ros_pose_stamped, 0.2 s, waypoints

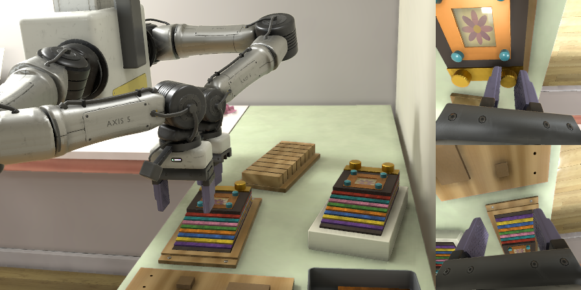R 328 -374 145, 0 0 -100, -100 0 0, 70. L 291 -87 74, 0 0 -100, -98 22 0, 24. Base. Camera 610 -1207 524, -24 92 -30, 97 23 -6
right_pose: {position: {x: 0.3278, y: -0.3737, z: 0.1445}, orientation: {x: -0.708, y: 0.706, z: 0.001, w: 0.001}}
right_gripper: {position: 0.0704}
left_pose: {position: {x: 0.2913, y: -0.0868, z: 0.0737}, orientation: {x: 0.626, y: -0.780, z: 0.001, w: 0.001}}
left_gripper: {position: 0.0235}
base: {forward: 0.0000, left: 0.0000, turn_left: 0.000}

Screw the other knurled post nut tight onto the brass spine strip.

right_pose: {position: {x: 0.3272, y: -0.3735, z: 0.1446}, orientation: {x: -0.708, y: 0.706, z: 0.001, w: 0.001}}
left_pose: {position: {x: 0.2914, y: -0.0854, z: 0.0727}, orientation: {x: 0.713, y: -0.701, z: 0.002, w: 0.001}}
left_gripper: {position: 0.0385}
